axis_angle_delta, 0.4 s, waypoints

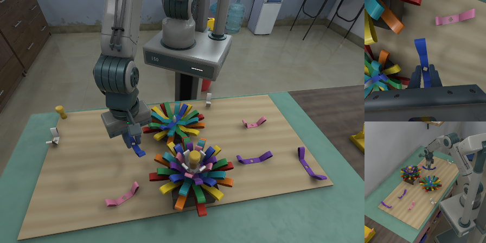R 604 82 95, 1 0 -100, 79 -61 1, 18. Base. Camera 866 318 545, -64 -22 -74, -36 93 4

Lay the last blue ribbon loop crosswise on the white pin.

position: -13.0 5.8 2.8; rotation: 0.01 0.02 1.00 15.9; gripper: 1.3
base: 0.0 0.0 0.0
